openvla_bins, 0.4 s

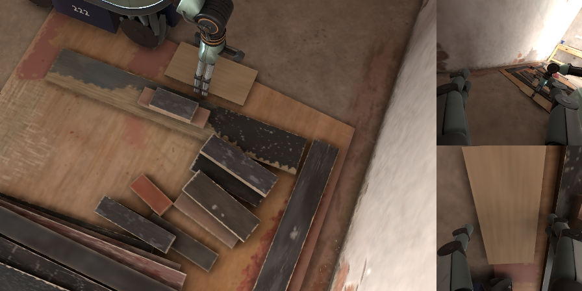R -18 -205 1180, -4 35 94, -39 86 -33, 126, tips 0 -72 146, 12 71 147, -12 71 147. L 210 -677 1106, 22 94 -26, -91 10 -41, 126, tips 0 75 145, 12 -74 147, -12 -74 147. Camera 1085, 3 -33 -94

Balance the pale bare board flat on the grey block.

129 130 136 125 128 129 255 128 128 128 128 128 128 128 128 128 128 128 128 128 128 128 255 128 128 128 128 128 128 128 128 128
